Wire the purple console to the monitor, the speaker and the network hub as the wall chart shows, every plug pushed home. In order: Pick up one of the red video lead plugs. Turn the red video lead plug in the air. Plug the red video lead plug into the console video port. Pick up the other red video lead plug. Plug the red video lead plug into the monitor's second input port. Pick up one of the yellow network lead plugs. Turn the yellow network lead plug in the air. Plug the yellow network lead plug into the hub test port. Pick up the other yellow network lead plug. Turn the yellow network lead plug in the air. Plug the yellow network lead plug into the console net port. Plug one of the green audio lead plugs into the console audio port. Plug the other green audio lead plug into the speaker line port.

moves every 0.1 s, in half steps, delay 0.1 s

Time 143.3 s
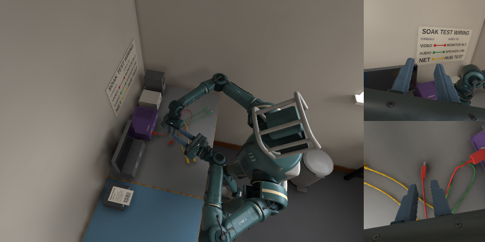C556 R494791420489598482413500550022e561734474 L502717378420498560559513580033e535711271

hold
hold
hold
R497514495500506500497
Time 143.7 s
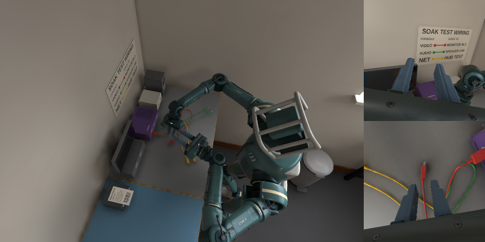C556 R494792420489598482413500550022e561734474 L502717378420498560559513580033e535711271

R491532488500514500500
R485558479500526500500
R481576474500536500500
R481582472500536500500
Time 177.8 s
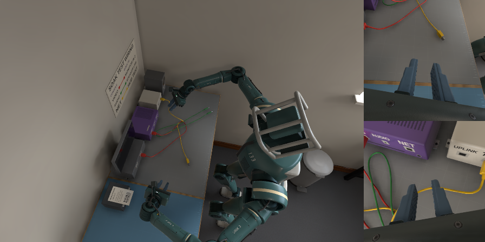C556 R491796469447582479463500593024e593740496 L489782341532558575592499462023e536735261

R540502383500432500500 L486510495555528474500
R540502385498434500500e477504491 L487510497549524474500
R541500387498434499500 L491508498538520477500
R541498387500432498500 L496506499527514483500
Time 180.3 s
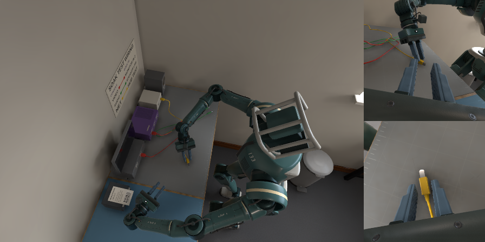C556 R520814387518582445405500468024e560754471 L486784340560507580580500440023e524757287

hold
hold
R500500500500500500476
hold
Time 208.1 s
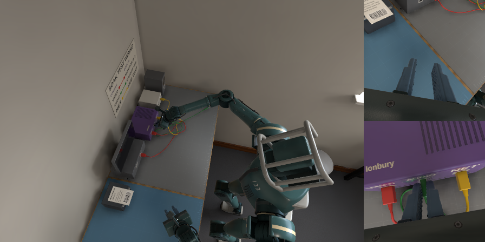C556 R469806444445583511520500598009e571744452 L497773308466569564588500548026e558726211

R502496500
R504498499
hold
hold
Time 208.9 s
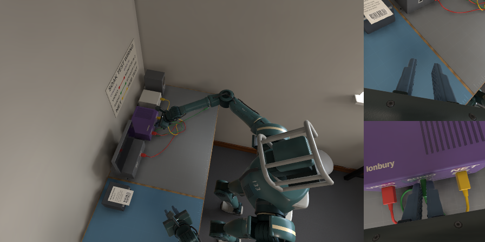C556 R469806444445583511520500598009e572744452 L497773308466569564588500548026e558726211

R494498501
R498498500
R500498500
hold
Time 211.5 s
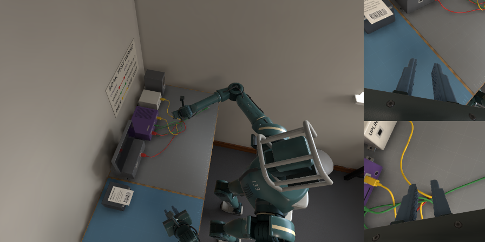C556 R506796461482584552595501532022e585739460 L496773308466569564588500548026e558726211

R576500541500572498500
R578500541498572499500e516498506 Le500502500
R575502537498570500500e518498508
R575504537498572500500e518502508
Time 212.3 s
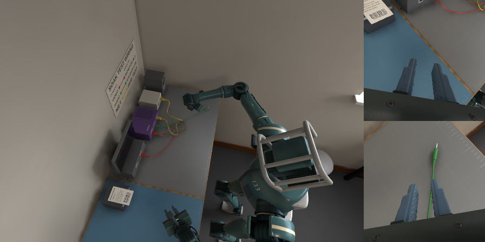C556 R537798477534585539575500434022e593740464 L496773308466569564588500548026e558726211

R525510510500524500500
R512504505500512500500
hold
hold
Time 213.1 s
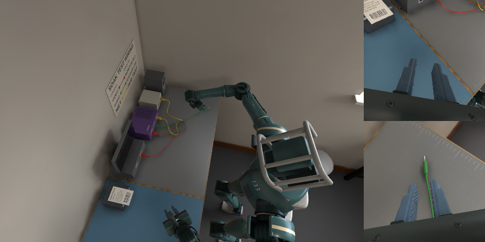C556 R545801481543585531559500419022e595742465 L496773308466569564588500548026e558726211

R539546524504512493500
R538550522504510493500
R529544518503508497500
R517532512
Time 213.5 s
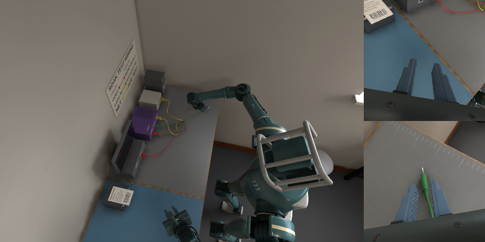C556 R552811485549582530552500415022e597745465 L496773308466569563588500548026e558726211

R510522506
R505512503
R502506501
hold
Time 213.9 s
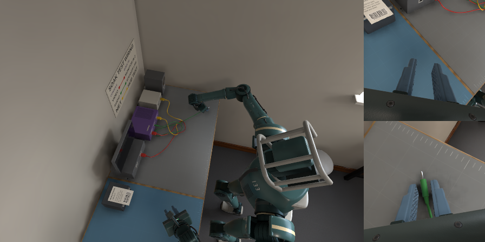C556 R554815487549582529551500414022e598746465 L496773308466569564588500548026e558726211

R500502500500500500478
hold
hold
hold
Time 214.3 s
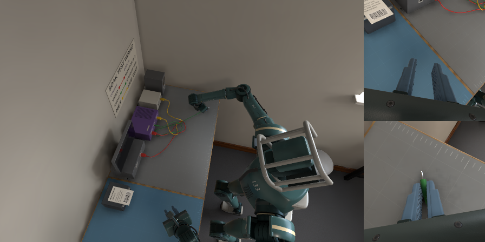C556 R554815487549582529551500414009e598746465 L496773307466569564588500548026e558726211

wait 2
R500494500
R502484500
R502464500500496500500
R500450500500492500500
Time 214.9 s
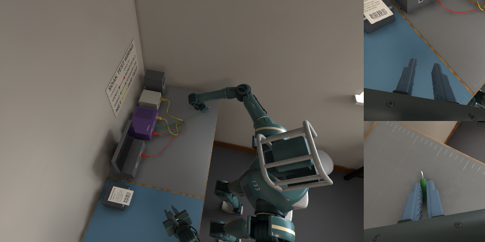C556 R554814487549582529551500414009e599746465 L496773308466569563588500548026e558726211

R492442500500482500500
R482444502500468498500
R470452503500452498500
R460462504500442500500
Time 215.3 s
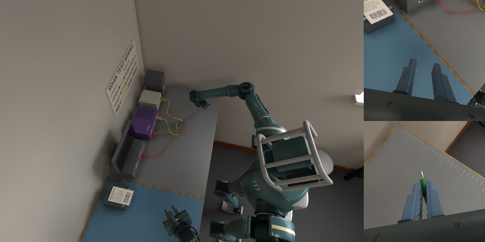C556 R553802487544582536563500422009e602742466 L496773308466569564588500548026e558726211

R454474505500438500500e507486502
R451484504500436500500e511488503
R451494504500434500500e515494504
R451500504500432500500e521500503
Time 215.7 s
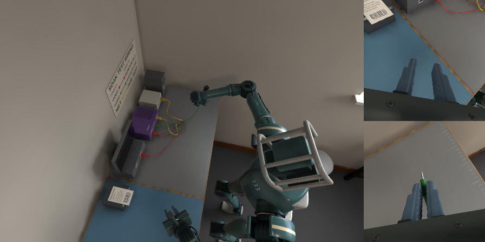C556 R543796488524582552591500458009e604740467 L496773308466569564588500548026e558726211

R451500502500432500500e524500505
R451500500498432500500e526500504
R453500501498434500500e528500504
R453500501500434502500e526500504
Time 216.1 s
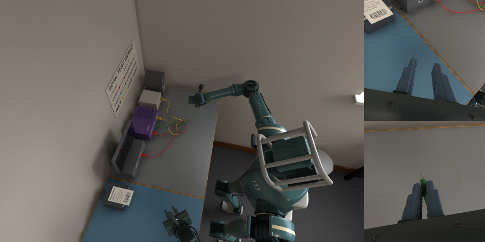C556 R533796488496582557600499507009e608739468 L496773308466569564588500548026e558726211

R452500499500434502500
R452500497500432500500
R452500499500432500500
R452500499500434500500
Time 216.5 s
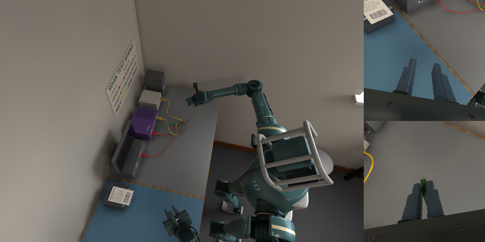C556 R522796488469582548584500554009e613740468 L496773308466569564588500548026e558726211

R452500499498434500500
R454498499498434500500
R460496497500440500500
R467498498502450501500
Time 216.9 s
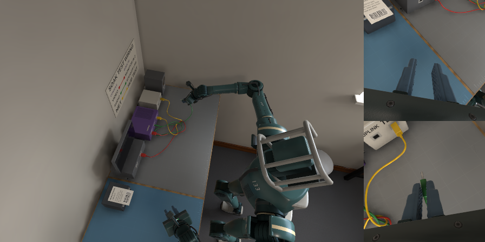C556 R512796488450582527548500588009e614740468 L496773308466569564588500548026e558726211

R475498498500462500500
R485500499500476500500
R494500499500488500500
hold
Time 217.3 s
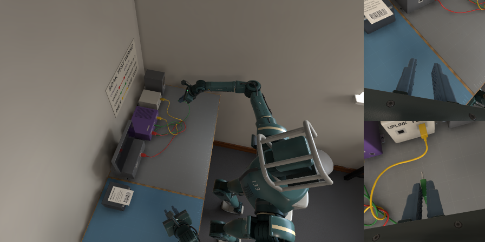C556 R506795487444582512521500598009e611740468 L496773308466569563588500548026e558726211

hold
hold
B500498500
B501493500
B502486500
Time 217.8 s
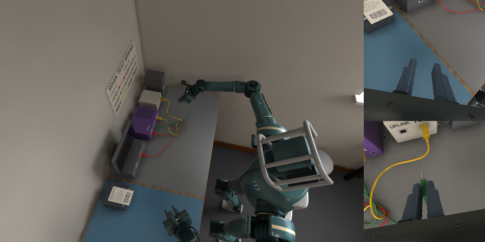C556 R506795487444582511520500598009e610741468 L496773308466569564588500548026e558726212

B504479500
B505474500
B506470500
B506467500
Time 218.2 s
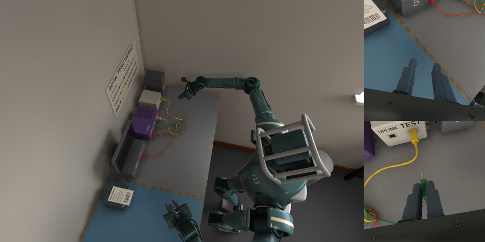C556 R506795496444582511520500598009e611741476 L497773316466569564588500548026e558726220

B506466500
B505467501
B505470501
B504475500
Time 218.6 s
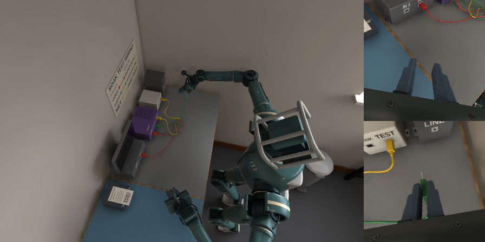C556 R507796510444582511520500598009e611741491 L497773331466569563588500548026e559726234

B504480500
B502487500
B501494500
hold
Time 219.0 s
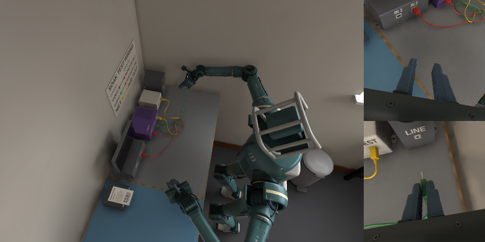C556 R507796520444582511520501598009e611741500 L498773340466569563588500548026e559726244

hold
hold
hold
hold
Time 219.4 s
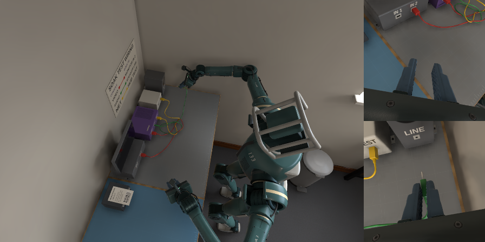C556 R507795520444582511520500598009e611741500 L498773340466569563588500548026e559726244

hold
R494504501
R484512504
R472522505
R463528507
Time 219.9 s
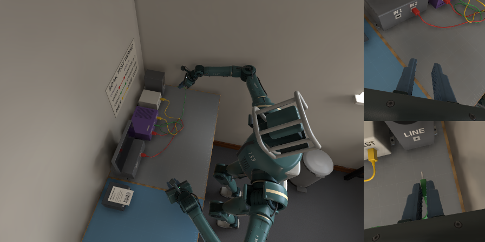C556 R505797520444582511520500598009e610741500 L498773340466569563588500548026e559726244

R453532509
R449532510502502500500
R457526508
R467520508
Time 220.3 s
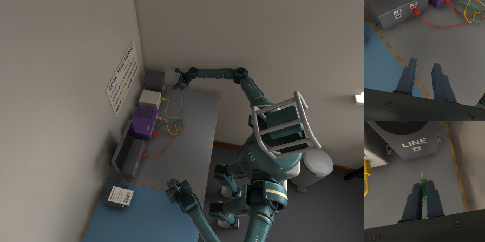C556 R495804522445582511520500598009e598744498 L498773340466569563588500548026e559726244

R479512505500500502500
R488508503
R494502501
R496500501
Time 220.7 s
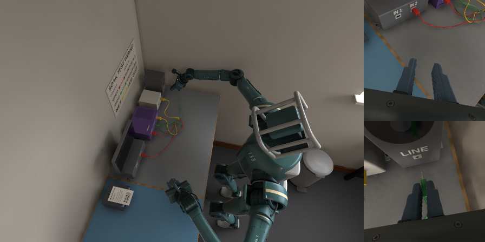C556 R491806523444582512520500598009e592746495 L498773340466569563588500548026e559726244

hold
hold
hold
R494498501
R486498501
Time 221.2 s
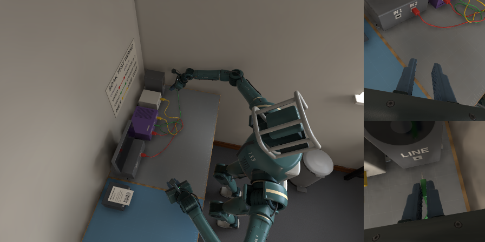C556 R490806523444582512520500598009e592746495 L498773340466569563588500548026e559726244

R480498501
R476498502
R476498504
R480500503
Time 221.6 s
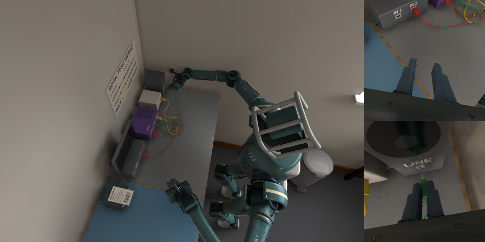C556 R486806523444582512520500598009e587746493 L498773340466569563588500548026e559726244

R486500503
R491500504
hold
hold
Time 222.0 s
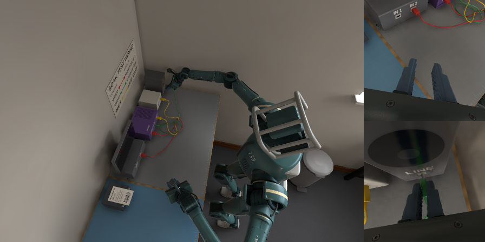C556 R483806524444582511520500598009e583747491 L498773340466569563588500548026e559726244

R496498501
hold
R494498501
R488498503
R483500504
R479500505
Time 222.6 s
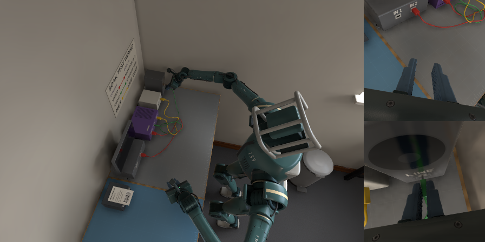C556 R482806524445583511520500598009e582747491 L498773340466569563588500548026e559726244

R475500506
hold
hold
R490498502
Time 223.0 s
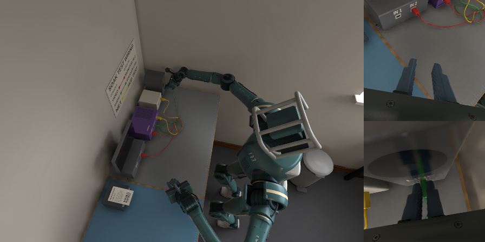C556 R481806525446583511520500598009e578748488 L498773340465569564588500548026e559726244

R494498501
R500498500
R502498500
R502498500
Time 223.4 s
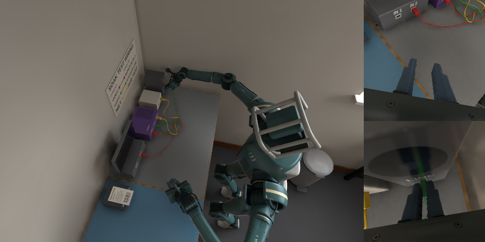C556 R481806524444582512520500598009e580748489 L498773340466569563588500548026e559726244

hold
hold
R502498500500500500513
hold
hold
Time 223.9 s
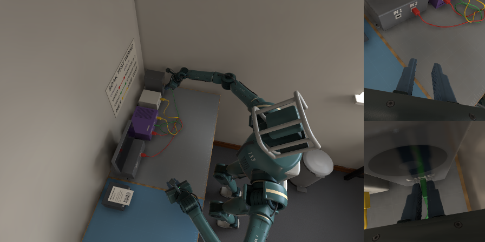C556 R481806524444582512520500598015e580748489 L498773340466569563588500548026e559726244

hold
R504498499 L499500506500498500500
R508492498 L498496519498494499500e484492510
R516480496 L499492539495488497524e464488523
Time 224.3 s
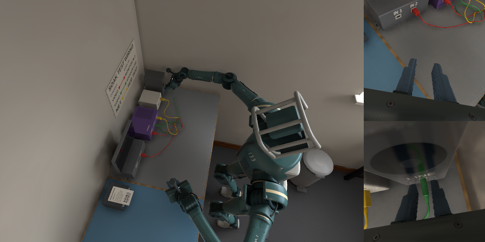C556 R482805524444582512520500598022e581748490 L497773341465569563587500549026e559725244

R524468490500502502500 L497490563495482495500e443472545
R536452477501508506528 L496484585495476495500
R548440462502512508500 L496480602495470495500
R555430448503516512500 L495478608497466497500
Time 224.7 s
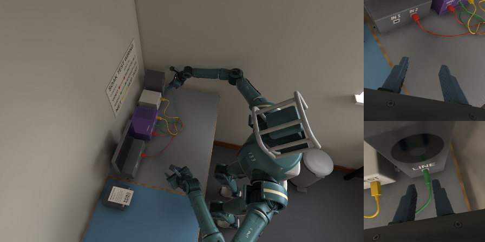C556 R488797521442580515524499597031e590743495 L497770355458573554579500561050e548719254

R558422434504522516500 L494478611500464498500
R560418426504526517500 L494478611504464501500e443452631
R560416426506526517500 L495478608508464508500e458462632
R559420430506524517500 L495478600510468514500e469474627
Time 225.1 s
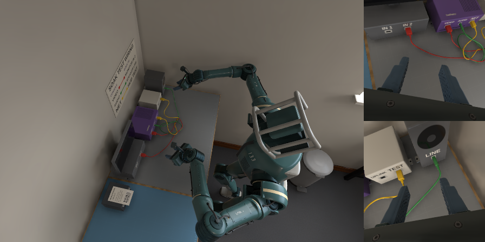C556 R501780507437572528540500592050e609738500 L495765379445573542561500580050e532707280

R554426435508522515500 L497482589511470518500e479486616
R541440447507520511500 L498484570510476516500e488494594
R526460465504514507500 L499490548509484512500e495498563
R514476480 L498494525506492509500
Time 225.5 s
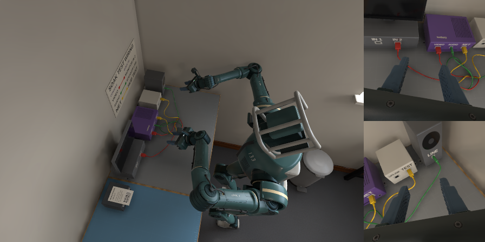C556 R512766494435564541554500584050e616737501 L494761397430562534544500590050e528703305

R506492492500502502500 L500500508
hold
L500500500
hold
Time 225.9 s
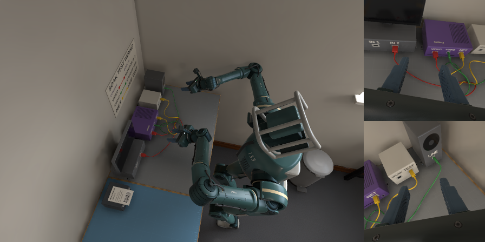C556 R513764492435563543555501583050e617736501 L494761399427560534542500591050e527703310

hold
hold
hold
hold
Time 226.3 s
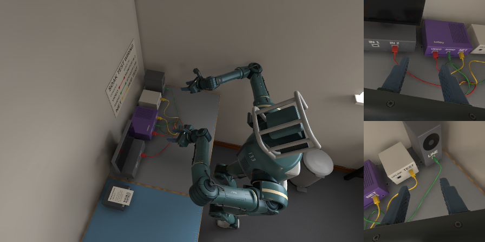C556 R513765492435563543555500584050e617736501 L494761399427560534542500591050e527703310

hold
hold
hold
hold
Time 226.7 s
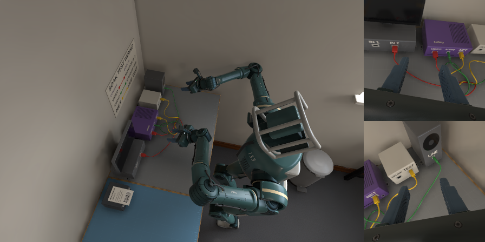C556 R513765492435563542555500584050e617736501 L494761399427560534542500591050e527703310

done
